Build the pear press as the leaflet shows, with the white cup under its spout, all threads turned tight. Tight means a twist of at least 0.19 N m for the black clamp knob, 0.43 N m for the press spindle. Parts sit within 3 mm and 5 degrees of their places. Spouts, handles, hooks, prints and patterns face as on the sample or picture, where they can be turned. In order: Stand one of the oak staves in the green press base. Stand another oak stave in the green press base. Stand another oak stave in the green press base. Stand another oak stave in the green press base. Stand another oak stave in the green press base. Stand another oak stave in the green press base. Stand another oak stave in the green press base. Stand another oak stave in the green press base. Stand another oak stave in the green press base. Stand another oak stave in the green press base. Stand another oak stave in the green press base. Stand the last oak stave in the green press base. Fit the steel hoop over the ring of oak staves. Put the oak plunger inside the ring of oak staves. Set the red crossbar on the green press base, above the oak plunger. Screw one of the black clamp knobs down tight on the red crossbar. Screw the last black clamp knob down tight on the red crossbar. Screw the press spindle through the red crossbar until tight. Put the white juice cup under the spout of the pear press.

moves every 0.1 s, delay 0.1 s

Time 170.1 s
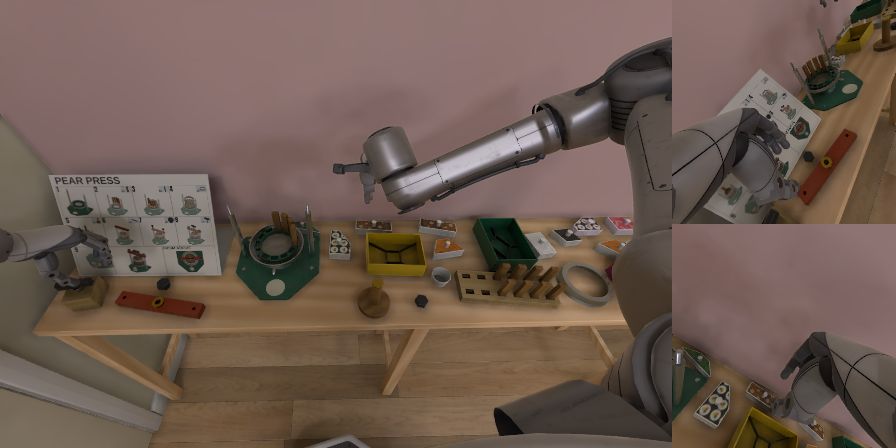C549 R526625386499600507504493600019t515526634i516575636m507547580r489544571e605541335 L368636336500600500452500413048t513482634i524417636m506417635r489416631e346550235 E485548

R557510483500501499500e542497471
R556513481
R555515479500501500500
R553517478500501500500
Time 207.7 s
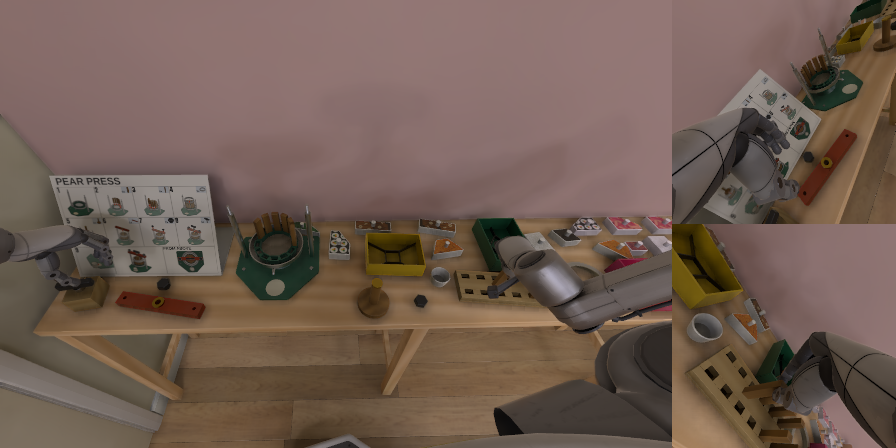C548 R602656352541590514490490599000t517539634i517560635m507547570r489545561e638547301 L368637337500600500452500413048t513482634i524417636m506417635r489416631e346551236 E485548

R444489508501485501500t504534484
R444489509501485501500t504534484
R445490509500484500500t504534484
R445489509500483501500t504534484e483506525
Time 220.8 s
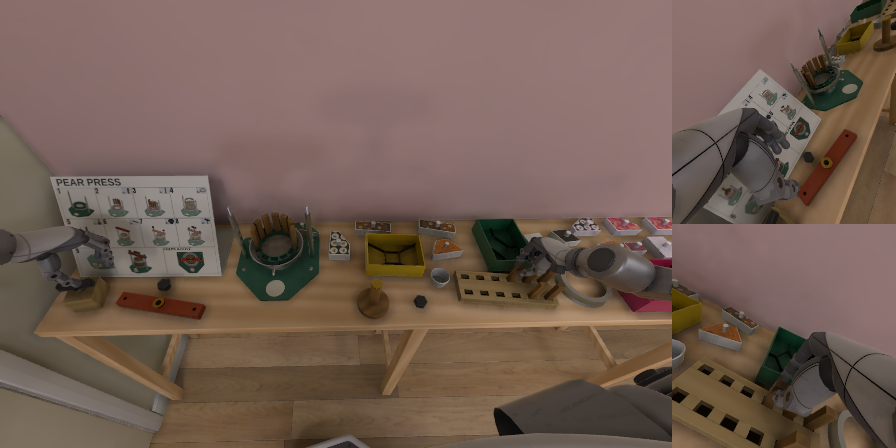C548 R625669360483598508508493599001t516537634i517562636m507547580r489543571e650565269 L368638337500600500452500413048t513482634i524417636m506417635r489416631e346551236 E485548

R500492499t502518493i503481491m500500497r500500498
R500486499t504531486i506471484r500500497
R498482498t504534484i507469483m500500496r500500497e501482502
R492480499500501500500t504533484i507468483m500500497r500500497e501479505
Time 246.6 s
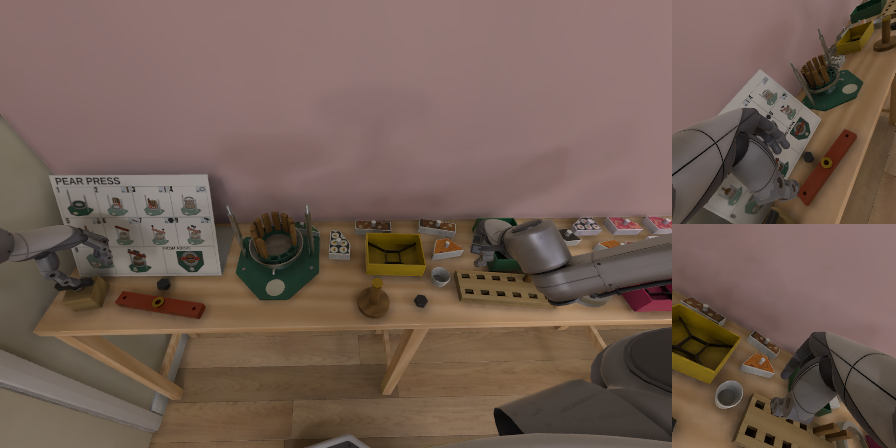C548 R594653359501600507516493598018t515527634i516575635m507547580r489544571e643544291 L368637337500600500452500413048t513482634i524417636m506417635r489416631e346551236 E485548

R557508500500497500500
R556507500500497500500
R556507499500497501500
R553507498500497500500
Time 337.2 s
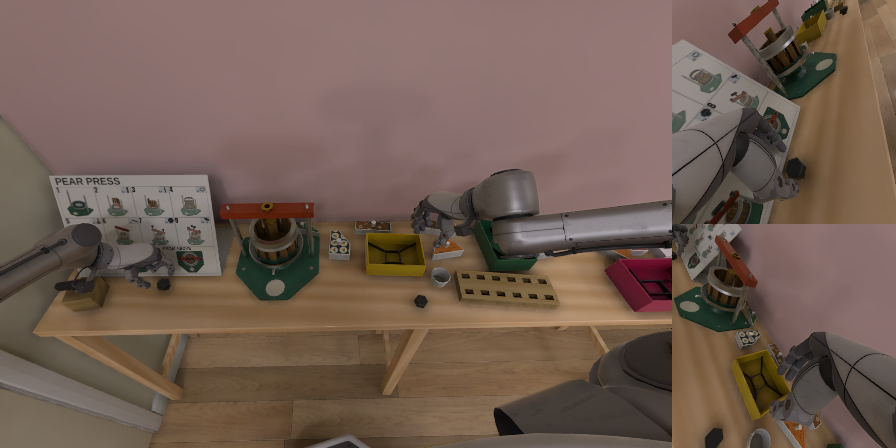C548 R555637361500600499448500585039t514523634i525578636m507578635r489579631e640552298 L379678357500600500424500436029t513480634i517418635m507453580r489457572e363588264 E485548

L501499499500509500500
L501498499500509500500
L500498498500508500500
L501499498500507500500
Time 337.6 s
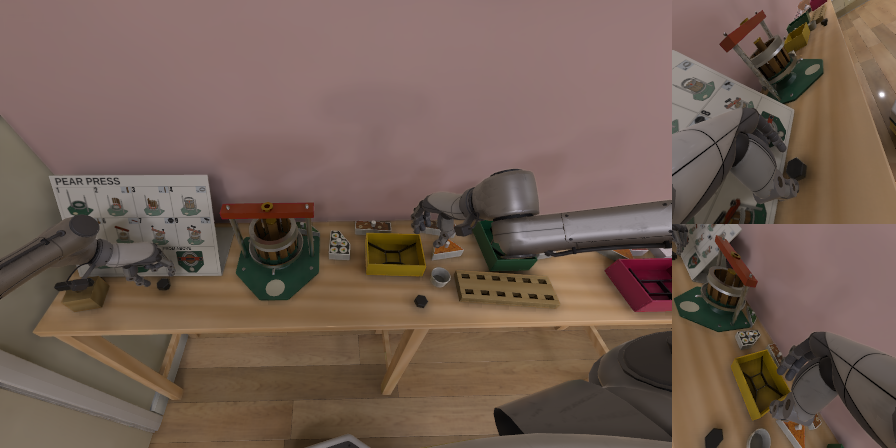C548 R555637361500600499448500585039t514523634i525578636m507578635r489579631e640552298 L379678357500600501416501446029t513480634i517418635m507453580r489457572e365590267 E485548

L500499499500505500500
L500499499
L500499498499501500500
hold
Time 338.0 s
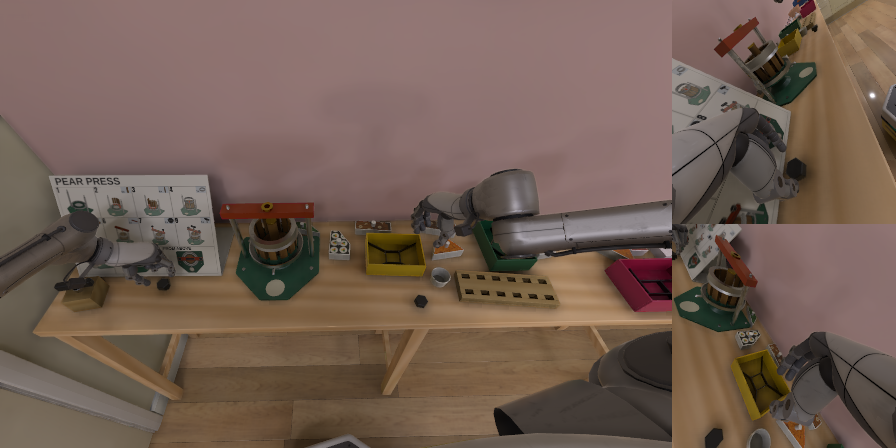C549 R555637361500600499448500585039t514523634i525578636m507578635r489579631e640552298 L379678356500600500413500451029t513480634i517418635m507453580r489457572e367590269 E485548

L500499499500500500500
hold
L500500499t500498500i499501500
L500503499500501500500t501495500i500505500
L500507499500502501500i500505500
L500511499t501495500i500505500
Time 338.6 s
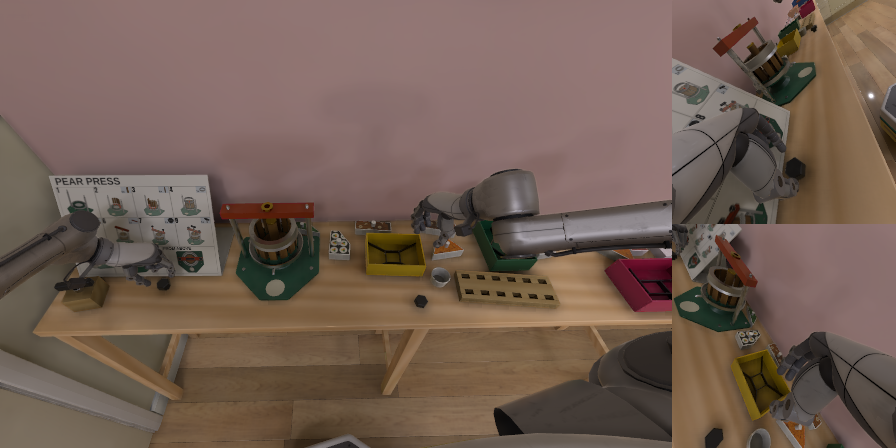C548 R555637361500600499448500585039t514523634i525578636m507578635r489579631e640552299 L379679357500600500412500452024t514477634i516421635m507453580r489457572e368591270 E485548

L500514498t501496500i500505500
L500512498501501500500t501496500i500505500
L500509498t501496500i500505500
L500504499t501496500i500505500
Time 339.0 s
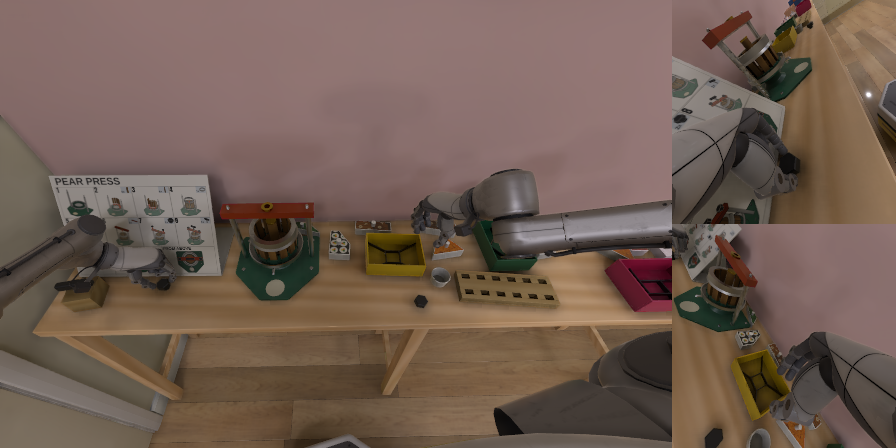C549 R555637361500600499448500585039t514523634i525578636m507578635r489579631e640552298 L379684357500600500412500453017t515473634i517426636m507453580r489457572e371594271 E485548

Lt500499500i500502500
Lt501490498i502511497m500500498r500499498
Lt502479494i503521493m500500496r500500497
L500499498t503472490i504527489r500500497
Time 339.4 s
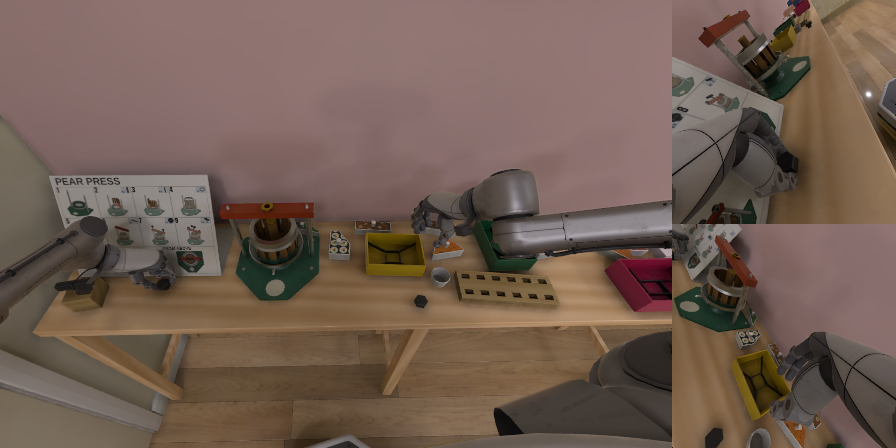C548 R555637361500600499448500585039t514523634i525578636m507578635r489579631e640552299 L379685357500600501412500453015t515472634i517429636m507453580r489457571e371594272 E485548

L500493498t503472490i504526490m500500497r500500497
L500486499500499500500t502472490i504527490m500500497r500500497
L501475500500496500500t503472491m500500497r500500497e487484495
L503467500500492500500t503472490m500500497r500500497
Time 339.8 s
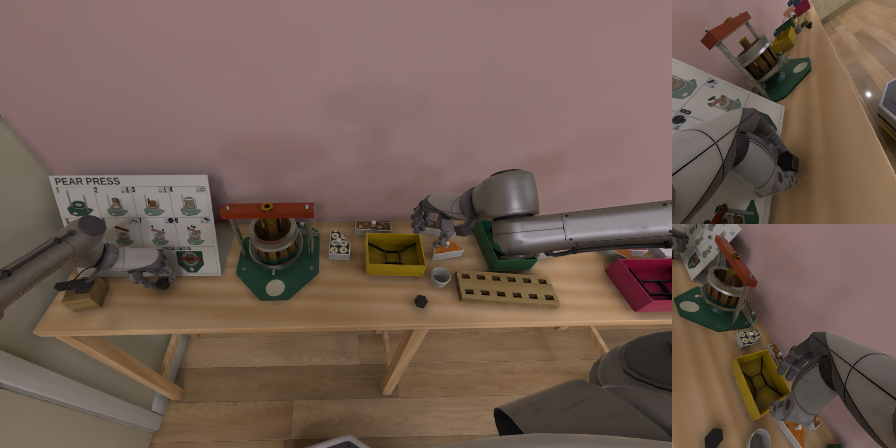C549 R555637361500600499448500585039t514523634i525578636m507578635r489579631e640552298 L379682357500600501412500453013t515470634i516429635m507453575r489457566e368591270 E485548

L509462503500487500500t503472490m500500497r500499497
L515462506500483500500t503472490m500500497r500499497
L519466508500481500500t502472490m500500497r500499497
L520472508500480499500t502473490m500500497r500499498
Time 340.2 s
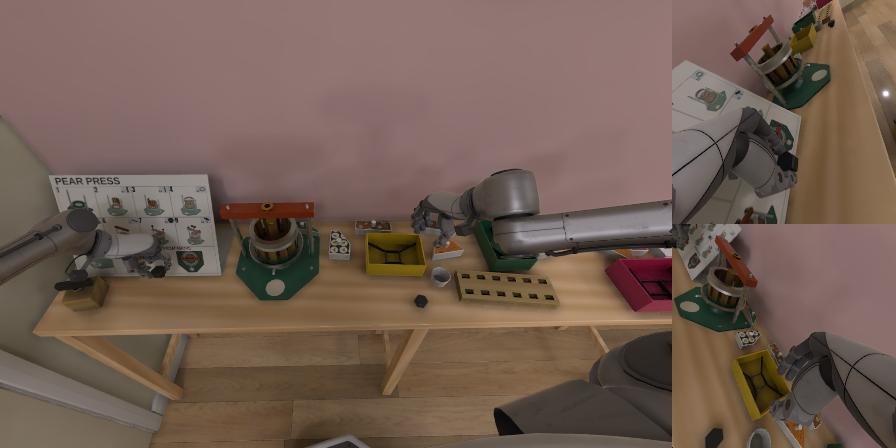C548 R555637361500600499448500585039t514523634i525578636m507578635r489579631e640552299 L383667359499600500423499436013t515470634i516429635m507453571r489456562e360581264 E485548

L521476509501480499500t502473490m500499498
L521478509501480499500t502473490m500499498r500498499e496485501
L520479508500480500500t502473490
L520480508500480500500t502473491
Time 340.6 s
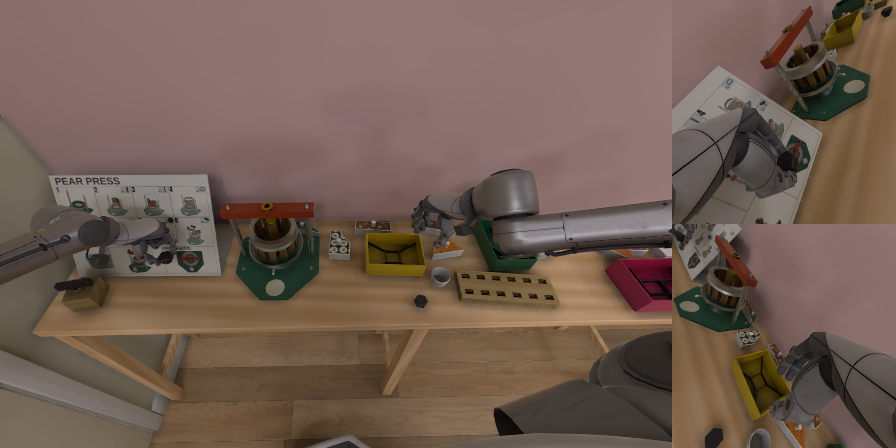C548 R555637361500600499448500585039t514523634i525578636m507578635r489579631e640552299 L391658363499600500443499418013t515470634i516429635m507452568r489454560e358575263 E485548

L520481507501480499500t502473491
L519481508501480499500t502473491
L518481508501480500500t502473490
L519481508500481500500t502473490
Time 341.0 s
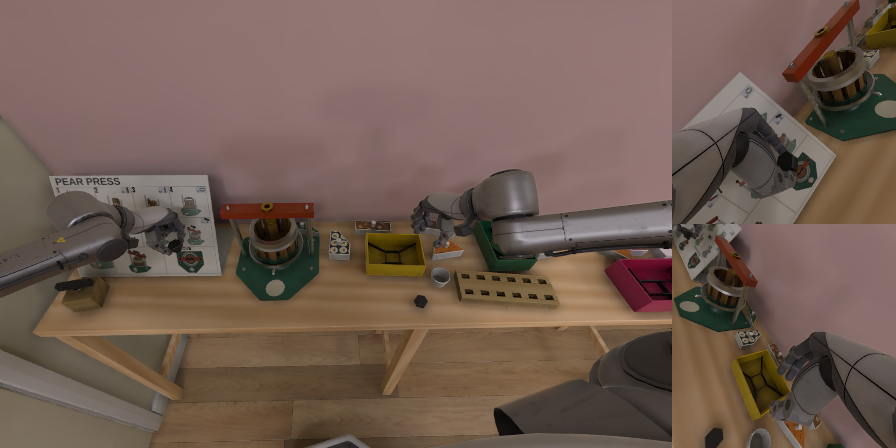C548 R555637361500600499448500585039t514523634i525578636m507578635r489579631e640552299 L398651366500600500465499406013t515470634i516429635m507452567r489453560e358577263 E485548

L518482508500481500500t502473490
L518482508500480500500t502473490
L518481508501480500500t502473491
L519480508501480500500t501473491
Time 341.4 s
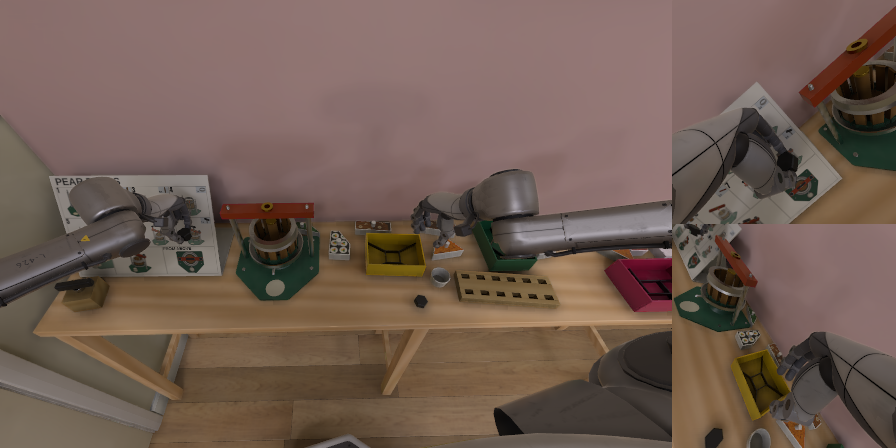C548 R555637361500600499448500585039t514523634i525578636m507578635r489579631e640552299 L406643370500600499496499400013t515470634i516429635m507452567r489453560e363583267 E485548

L519480508500480500500t501473491e516504523
L519480508500480500500t501473490i505528489e517501525
L519480508500481501500t501473490
L520480508500481501500t501473490
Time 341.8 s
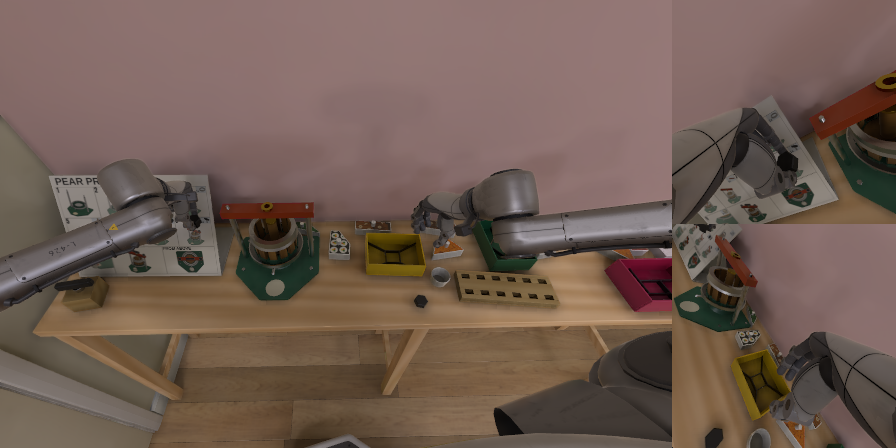C548 R555637361500600499448500585039t514523634i525578636m507578635r489579631e640552298 L414635374500600500524500403013t515470634i516429635m507452567r489453560e369584276 E485548

L522478509500481500500t501473491
L523477510500481500500t501473491
L524475511500481500500t501473491
L525477511500482501500t501473490
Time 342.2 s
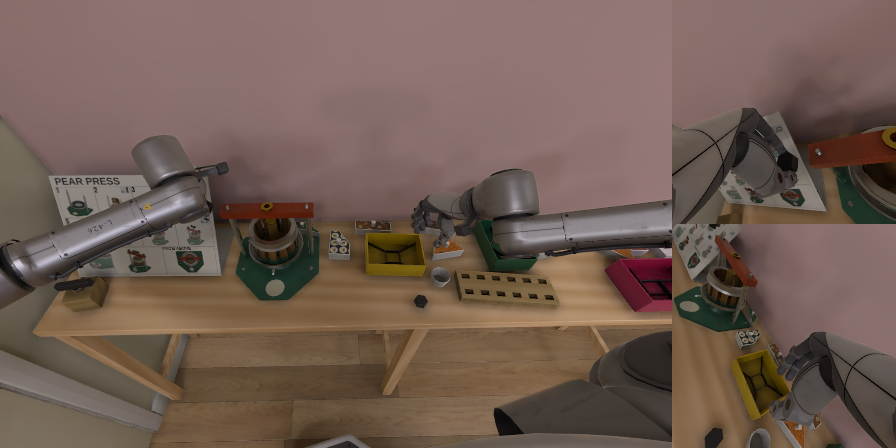C549 R555637361500600499448500585039t514523634i525578636m507578635r489579631e640552298 L423626378500600500549500413013t515470634i516430635m507452567r489453560e380584288 E485548

L522486509499486501500t501473490
L516498506499491500500t501473490
L508507503500494500500t501473491e513501509
L502510500t501473491
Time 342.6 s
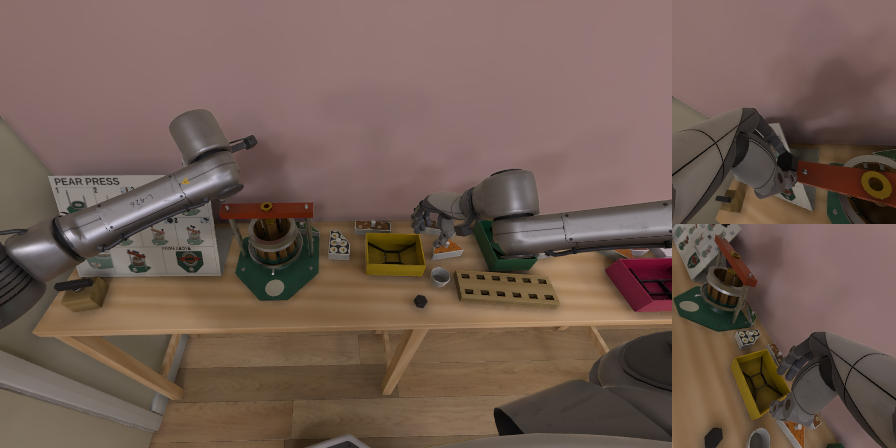C549 R555637361500600499448500585039t514523634i525578636m507578635r489579631e639552298 L431622382500600499564499423013t515470634i516429635m507452567r489453560e388584295 E485548

L499507499t501473491
L499504498500499500500t501473490
Lt501473490
Lt501473490
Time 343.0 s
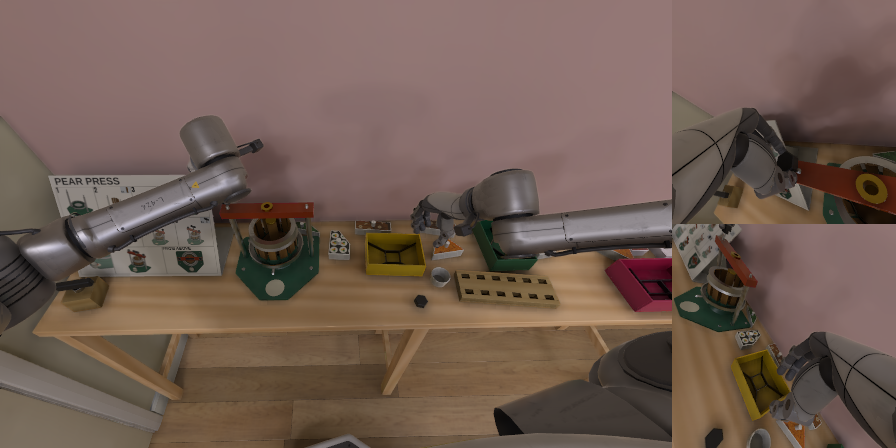C549 R555637361500600499448500585039t514523634i525578636m507578635r489579631e640552298 L431625382500600499566500425013t515470634i516430635m507452567r489453560e390585296 E485548

Lt500473491
Lt500473491
Lt500473491
Lt500473490
Lt500473490
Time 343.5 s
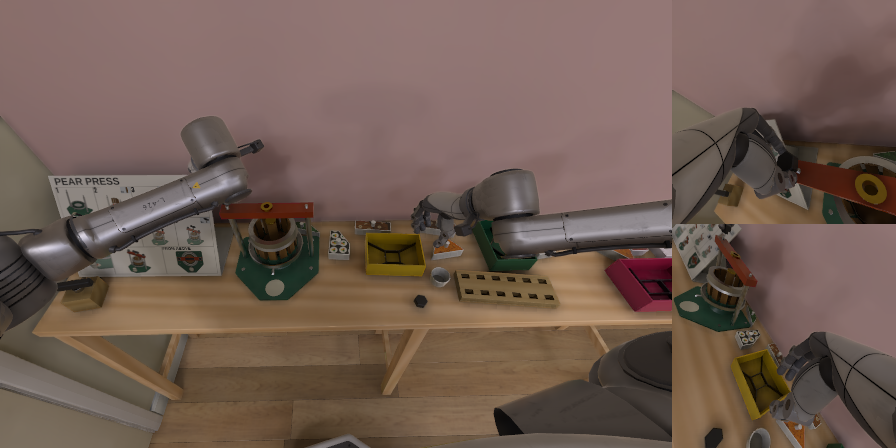C549 R555637361500600499448500585039t514523634i525578636m507578635r489579631e640552298 L431625382499600499566500425013t515470634i516430635m507452567r489453560e389585296 E485548

L498500498t500473490
Lt500473491
Lt500473491
Lt500473491
Lt500473491
Lt500473490
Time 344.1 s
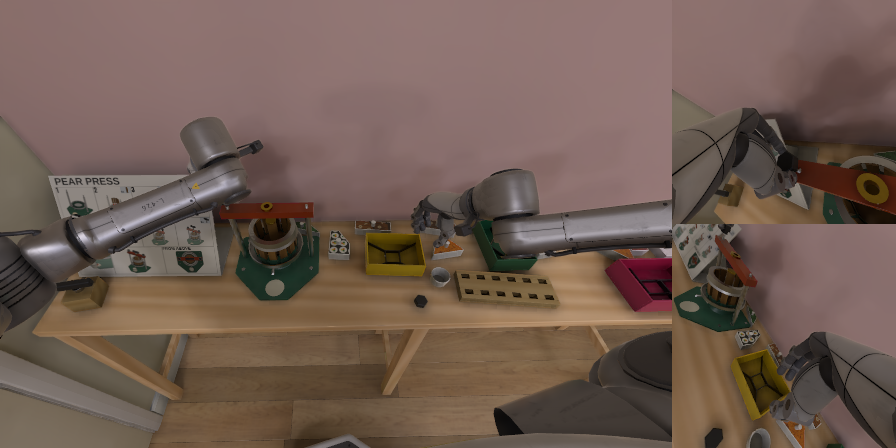C549 R555637361500600499448500585039t514523634i525578636m507578635r489579631e640552298 L431625382499600499566500425013t515470634i516430635m507452567r489453560e389585295 E485548

Lt500472490
Lt500472490
Lt500473491
Lt500473491
Lt500473491
Lt500473490
L500500499t500473490
L500502499500501500500t500473491
L501503498t500473491
L500504498t500473491
L500504498t500473491
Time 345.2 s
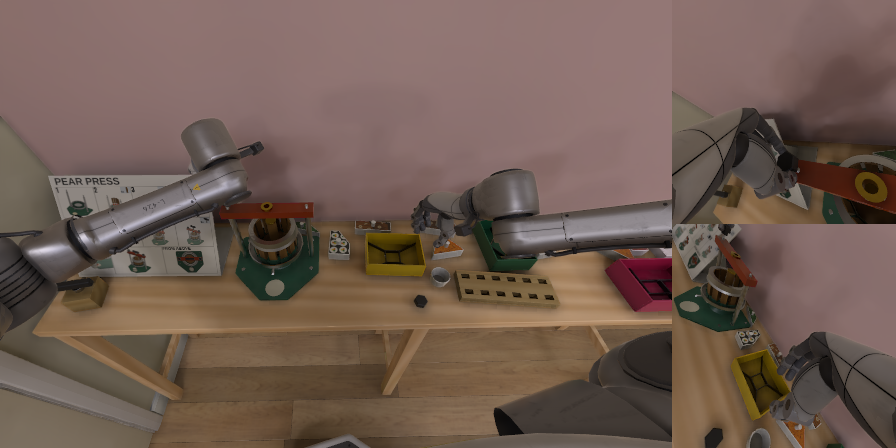C549 R555637361500600499448500585039t514523634i525578636m507578635r489579631e640552298 L431626382499600499565500424013t515470634i516430635m507452567r489453560e389586295 E485548

L499505499t500473491
L499505499t500473490
L499505498t500473490
L500504498t500473491
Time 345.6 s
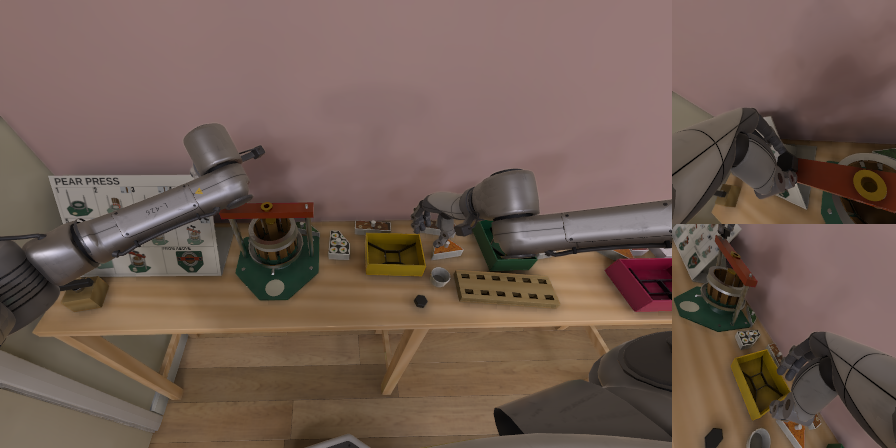C549 R555637361500600499448500585039t514523634i525578636m507578635r489579631e640552298 L431629382499600499566500425013t515470634i516430635m507452567r489453560e390587295 E485548

L500505498t500472491
L500506499t499473491
L499499499t499473491
Lt499473491
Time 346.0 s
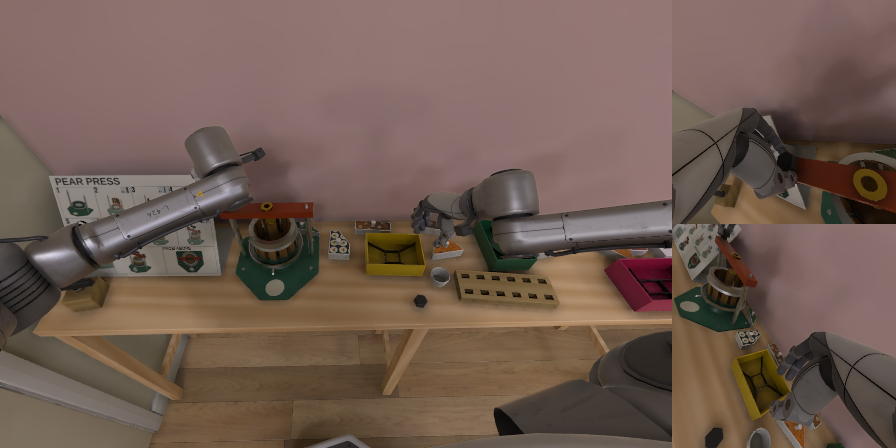C548 R555637362500600499448500585039t514523634i525578636m507578635r489579631e639552299 L431629383499600500566500425013t515470634i516430635m507452567r489453560e390587296 E485548

Lt499473491
Lt499472491
Lt499472490
Lt499472490
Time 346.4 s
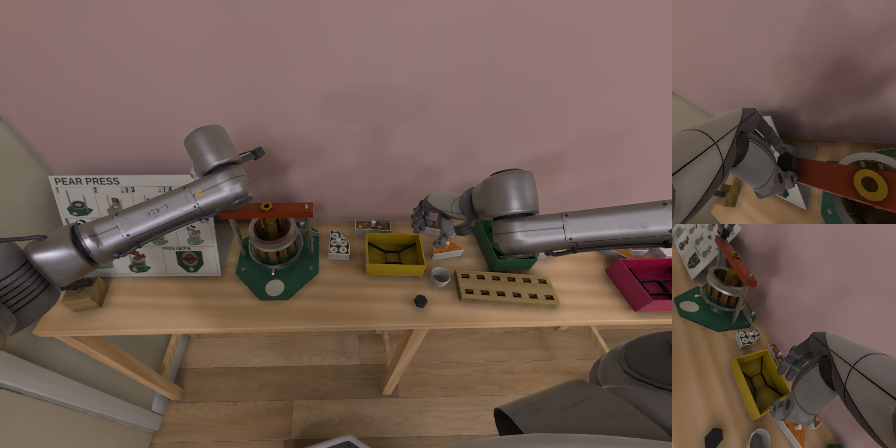C549 R555637361500600499448500585039t514523634i525578636m507578635r489579631e639552298 L431629382499600499566500424014t515471634i517430635m507452567r489453560e390587295 E485548

L500500498500508500500t499472490
L501501498500522500500t499472490
L500501498500532500500t499472490
L500501498500536500500t499472491
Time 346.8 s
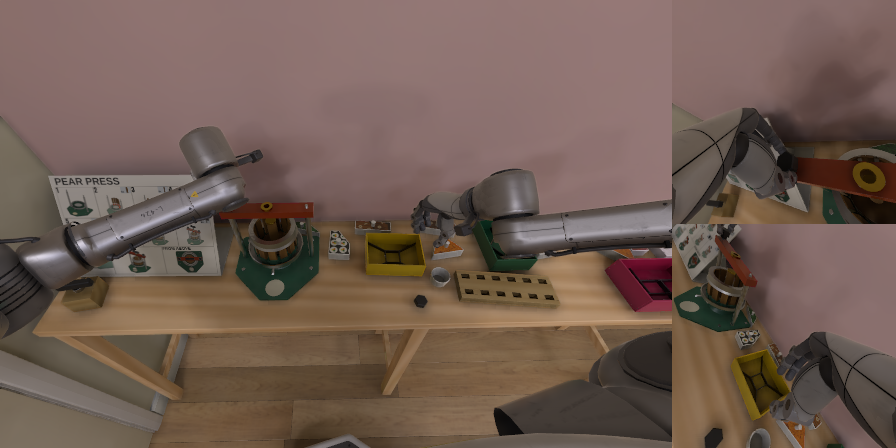C549 R555637361500600499448500585039t514523634i525578636m507578635r489579631e639552298 L431629382499600499550500413013t515470634i516430635m507452567r489453560e384585292 E485548

L500501498500537499500t499472491e476487485
L501501498500538499500t499472490
L501499498500530499500t499472490
L501496498500516499500t499472490
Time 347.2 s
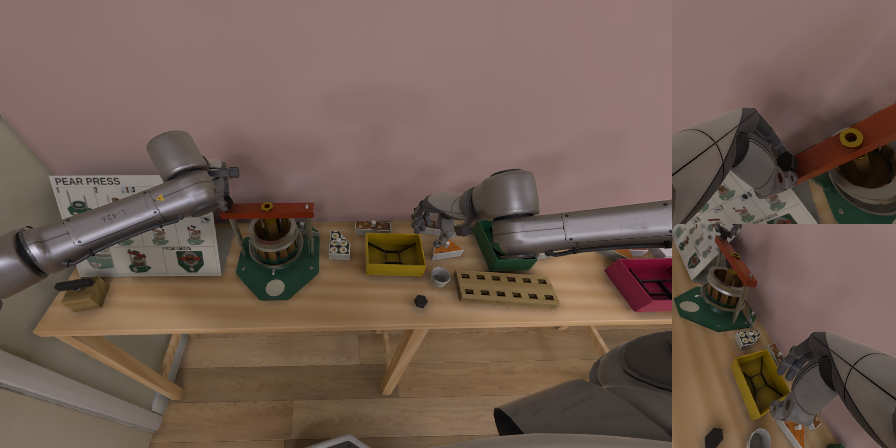C548 R555637361500600499448500585039t514523634i525578636m507578635r489579631e640552298 L432629382498600500501500400013t515470634i516430635m507452567r489453560e376580286 E485548

L501495499t499473490
Lt499472490
L501495498t499472490
Lt499472490
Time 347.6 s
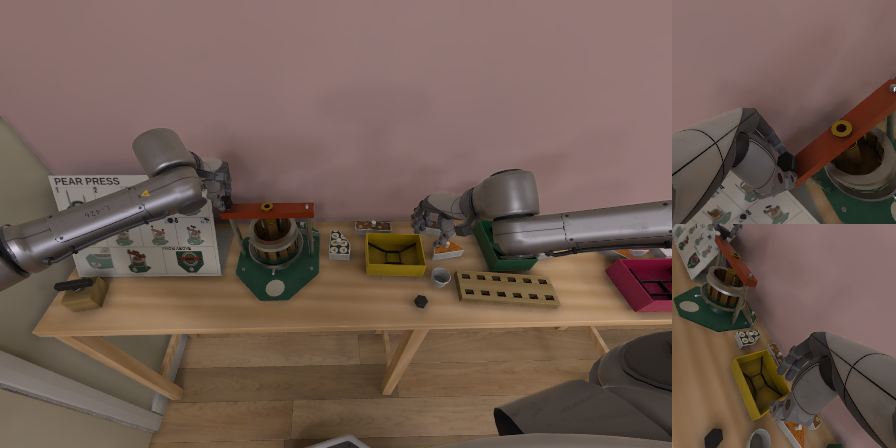C549 R555637361500600499448501585039t514523634i525578636m507578635r489579631e640552298 L432629382499600499493499400014t515471634i516430635m507452567r489453560e375579286 E485548

Lt499472490
L501497498t499486496i502514496
L501499498t500499500i500500501
L501500498t500501500i500499500
hold
Lt500501500i501500499
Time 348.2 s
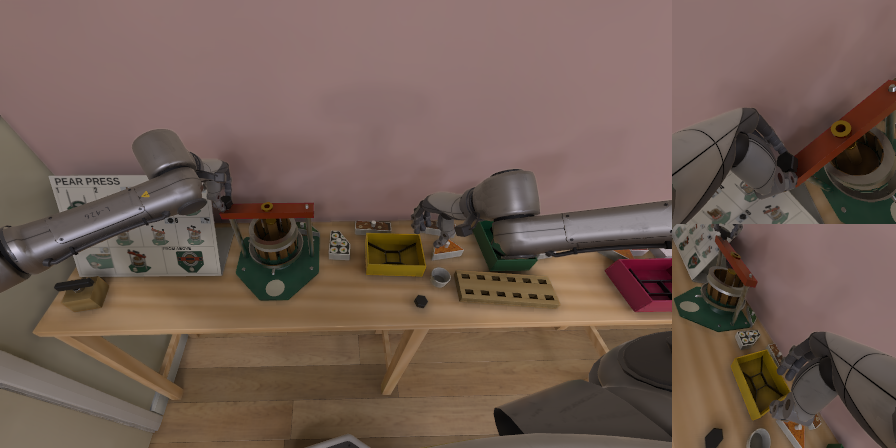C548 R555637361500600499448500585039t514523634i525578636m507578635r489579631e640552298 L432629382499600500493500400016t515472634i516427636m507452567r489453560e375580286 E485548

Lt500501500
L501499495t499505500i500496500m500500501
L504497487t499509500i500491500m500501506r500502505
L509497479t499510500i500487500m500502508
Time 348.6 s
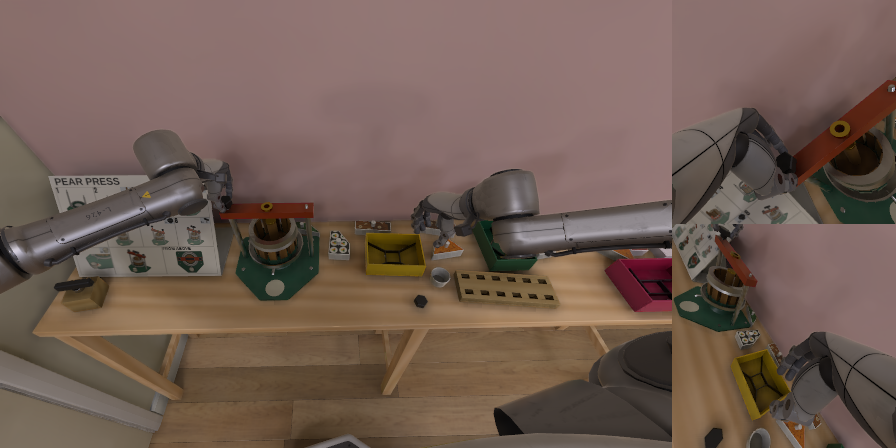C549 R555637361500600499448500585039t514523634i525578636m507578635r489579631e640552298 L432629382499600500493500400019t515474634i517426635m507452568r489453560e375580285 E485548

L512498472t499507500i500489500m500502508r500501506
L506499469i500494499m500500506r500501506
L492499470m500499504r500501505e484497483
L479500481i500502500e483494483
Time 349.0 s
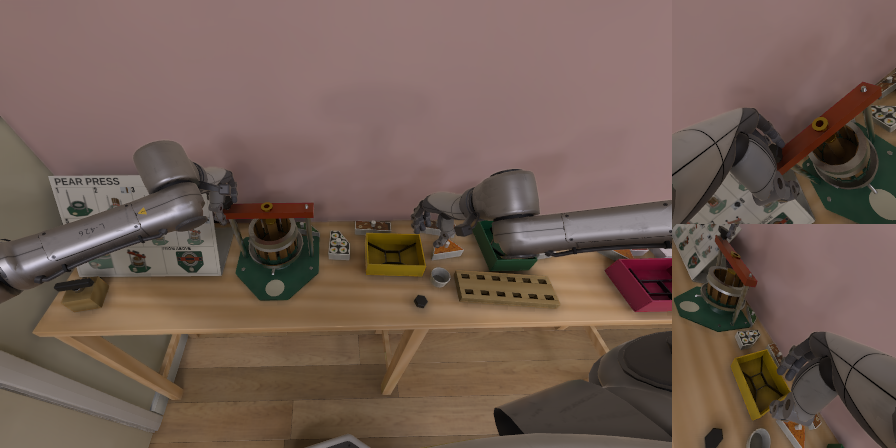C549 R555637361500600499448500585039t514523634i525578636m507578635r489579631e639552298 L436628371499600500493500400037t513484634i517408635m507454578r489456569e370582279 E485548

L470500497i499503500m500500502r500501502
L473500513i498501500
L485501526i497496500
L505501528
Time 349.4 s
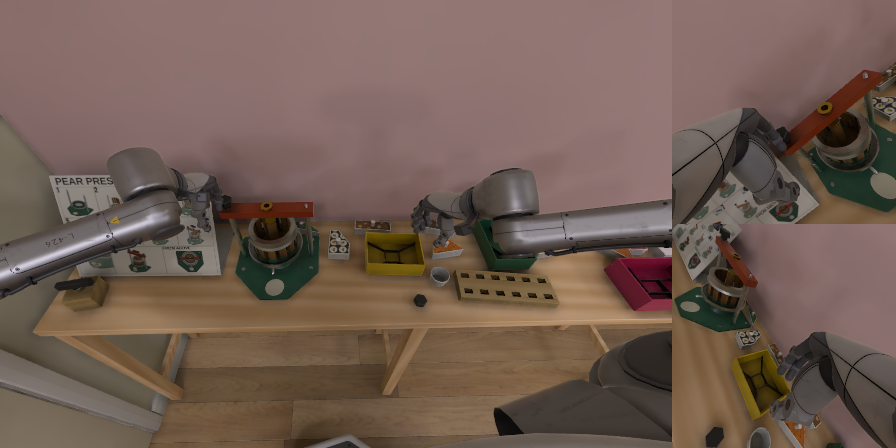C548 R555636362500600500448500585039t514523634i525578636m507578635r489579631e639552300 L427628370499600500493500400032t513484634i517418635m507453580r489457571e367579277 E485548

L522500520i499492501
L530499503i501495501
L527498484
L512498473i502503500
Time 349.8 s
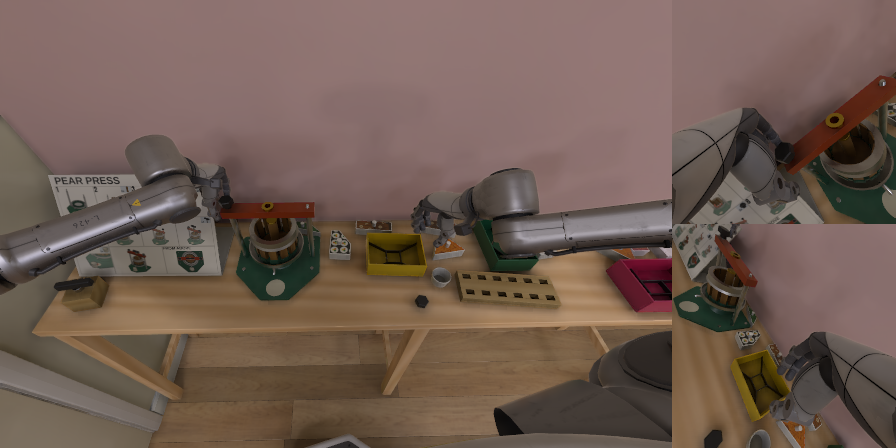C549 R555637361500600499448501585039t514523634i525578636m507578635r489579631e640552297 L434629376499600499494499400037t513484634i515408635m507453580r489457571e373581282 E485548

L493499471i501506500
L477500482i501506500e484494483
L470500498i500505500
L475501514i499502500
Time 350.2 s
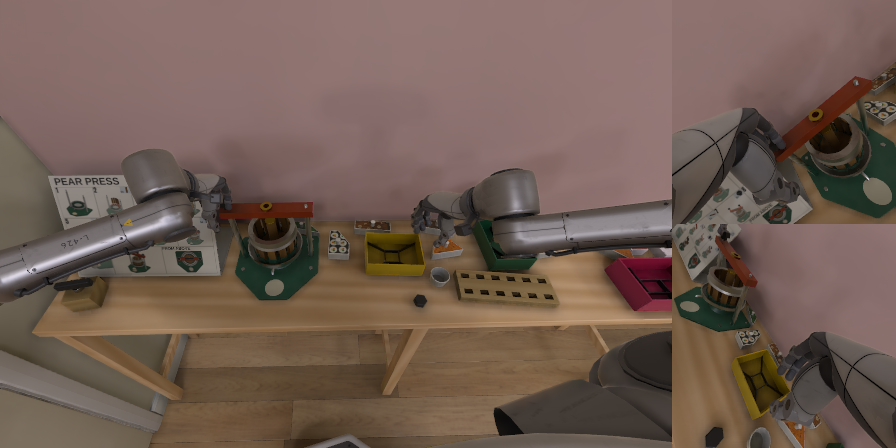C548 R555637361500600499448500585039t514523634i525578636m507578635r489579631e639552299 L431628368499600500493500400034t513484634i517415636m507453580r489457571e367580277 E485548

L488501526
L506500526i499495500
L522499519i500492500
L531499503i501493500
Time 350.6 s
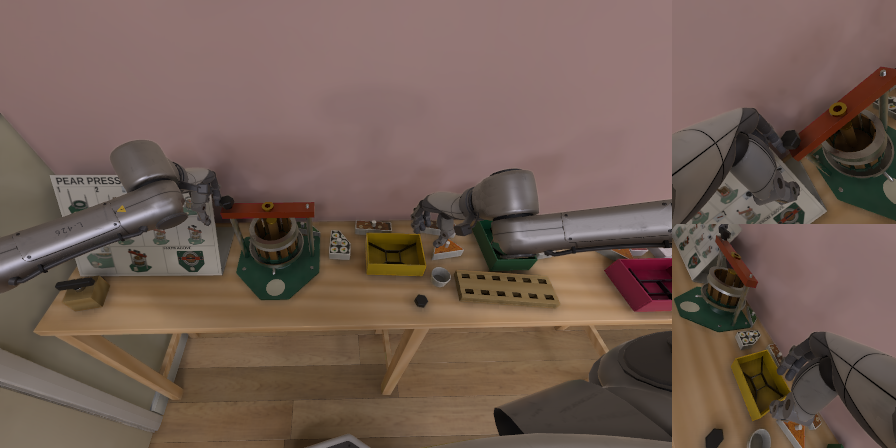C548 R555637362500600499448501585039t514523634i525578636m507578635r489579631e640552299 L427629376499600500494500400032t513484634i515419635m507453580r489457571e370579280 E485548

L529499484i503501500
L514498473
L494499470i501506500
L478500481i500506500
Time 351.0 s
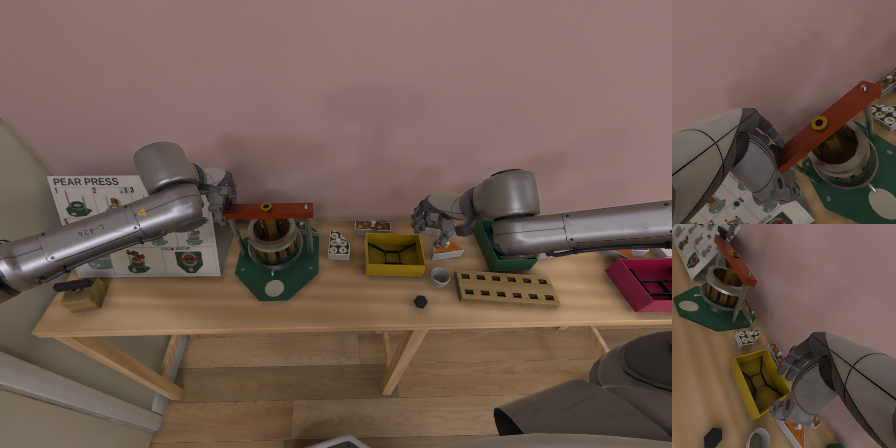C549 R555637361500600499448500585039t514523634i525578636m507578635r489579631e639552298 L436629372499600500493500400036t513484634i517409635m507453580r489457571e372582281 E485548

L469500498e487491488
L475501515e496490500
L488500526
L500500524i499496501
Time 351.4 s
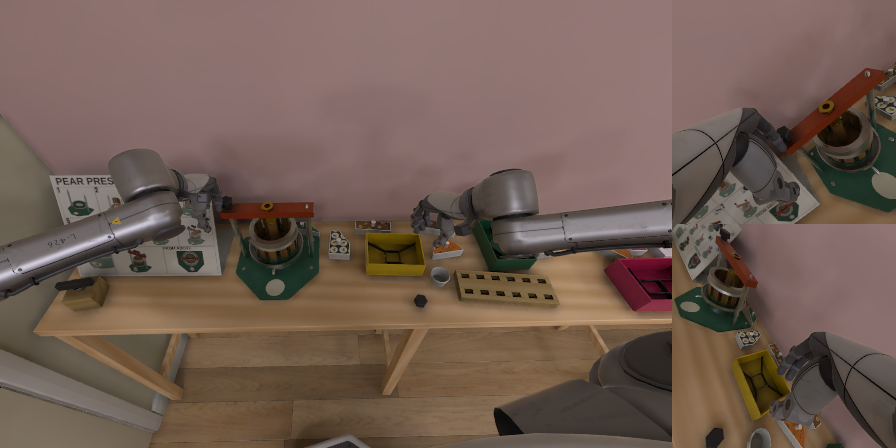C548 R555637362500600499448500585039t514523634i525578636m507578635r489579631e640552299 L427629372499600500493500400031t513484634i517421635m507453580r489457571e369579278 E485548

L504500514i499492501
Li500493501
hold
Li501498500
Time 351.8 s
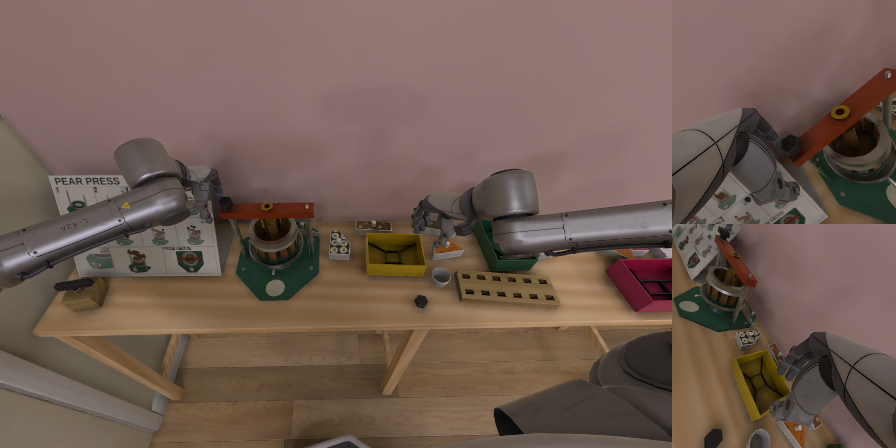C549 R555637361500600499448501585039t514523634i525578636m507578635r489579631e640552298 L427629376499600500493499400035t513484634i515413636m507453580r489457571e370579280 E485548

hold
L501499500i501501500
L504499501i501502500
L506499501i501503500
